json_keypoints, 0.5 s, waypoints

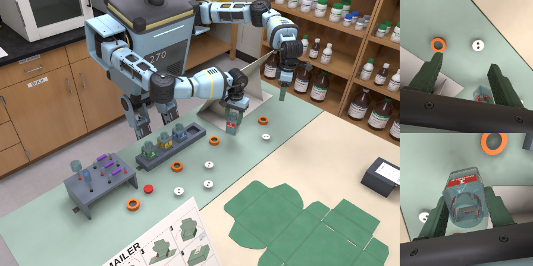R 492 42 127, 1 1 -100, -96 -27 -1, 49. L 602 226 235, 1 0 -100, 51 -86 0, 65. Base. Camera 1202 -889 1044, -53 54 -65, 70 71 2
{"right": {"points": [490.8, 41.4, 246.8, 525.1, 51.4, 127.1, 458.7, 32.7, 126.4]}, "left": {"points": [601.7, 226.2, 355.1, 624.0, 189.3, 235.3, 580.9, 262.6, 234.9]}, "base": [0.0, 0.0, 0.000]}

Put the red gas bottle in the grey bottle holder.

{"right": {"points": [423.6, -5.9, 320.1, 442.6, 16.9, 200.2, 403.8, -27.6, 200.1]}, "left": {"points": [601.6, 225.7, 355.0, 623.9, 188.9, 235.2, 580.8, 262.2, 234.8]}, "base": [-0.1, 0.0, 0.000]}
